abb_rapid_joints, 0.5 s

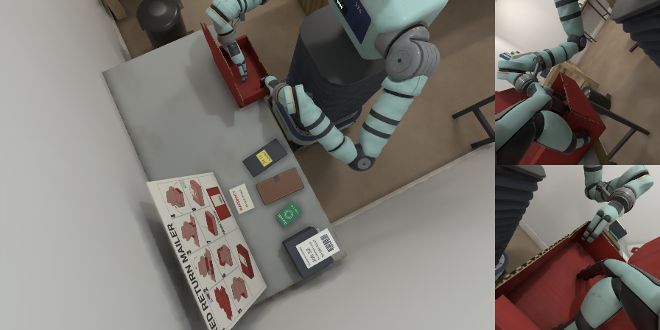R joints 39 22 -13 108 106 -123 0, 451 -88 813, 1 1 -100, 0 100 1, 81, tips 13 -5 103, 18 85 105, 3 96 104. L joints 41 42 -35 126 88 -80 -2, 404 51 830, 18 -13 -97, -3 99 -14, 4, tips 14 -32 104, 17 -48 103, 4 -50 103. Torso joints 177. Base. Camera 660 413 1772, -8 -16 -98, -90 44 0
T_ROB_R: MoveAbsJ [39.1,21.7,-13.4,107.9,106.1,-123.5,-0.3], vmax, fine, tool0;
T_ROB_R: g_MoveTo 80.6;
T_ROB_R: Set_thumb [12.5,-5.3,103.0];
T_ROB_R: Set_index [17.6,85.4,105.3];
T_ROB_R: Set_middle [3.5,95.6,104.4];
T_ROB_L: MoveAbsJ [41.0,42.4,-34.7,125.9,88.1,-80.3,-2.0], vmax, fine, tool0;
T_ROB_L: g_MoveTo 4.4;
T_ROB_L: Set_thumb [13.7,-31.8,104.3];
T_ROB_L: Set_index [16.9,-48.0,103.3];
T_ROB_L: Set_middle [3.8,-49.6,102.6];
Set_torso [176.7];
Set_base [0.0,0.0,0.0];

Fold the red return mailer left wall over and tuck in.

T_ROB_R: MoveAbsJ [38.6,21.0,-13.7,107.0,104.9,-123.4,-1.2], vmax, fine, tool0;
T_ROB_R: g_MoveTo 28.4;
T_ROB_R: Set_thumb [13.8,27.8,103.7];
T_ROB_R: Set_index [16.9,57.9,107.5];
T_ROB_R: Set_middle [3.3,75.0,106.2];
T_ROB_L: MoveAbsJ [40.6,42.7,-34.2,125.7,88.6,-79.6,-3.1], vmax, fine, tool0;
T_ROB_L: g_MoveTo 0.0;
T_ROB_L: Set_thumb [16.7,-59.7,90.3];
T_ROB_L: Set_index [17.2,-37.6,98.1];
T_ROB_L: Set_middle [3.8,-47.1,101.5];
